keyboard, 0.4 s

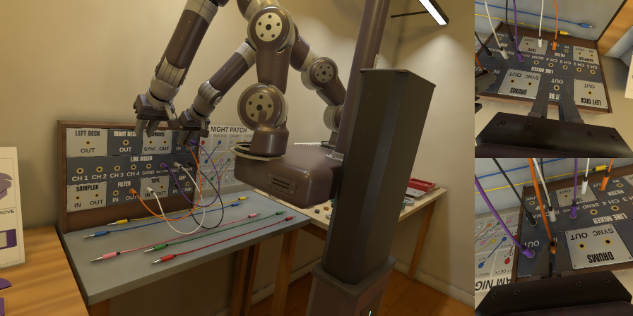R -179 160 964, -42 78 47, -75 0 -67, 13. L -265 120 793, -43 76 48, -76 -1 -65, 22. Base. Camera 456, 3 21 98, 99 -12 0

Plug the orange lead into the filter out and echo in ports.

R> d4 r1 s4 x12 L> a1 w1
